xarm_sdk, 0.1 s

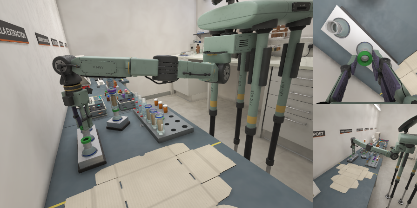R 895 -38 904, 0 0 -100, -71 71 0, 34. Base. Camera 831 650 1200, -34 -87 -36, -91 40 -8
arm.set_servo_cartesian([894.8, -38.5, 904.2, 179.9, -0.1, -135.1])
arm.set_gripper_position(243)
base.move(0.0, 0.0, 0.0)

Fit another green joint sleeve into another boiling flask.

arm.set_servo_cartesian([894.8, -38.5, 899.2, 180.0, -0.1, -135.1])
arm.set_gripper_position(216)
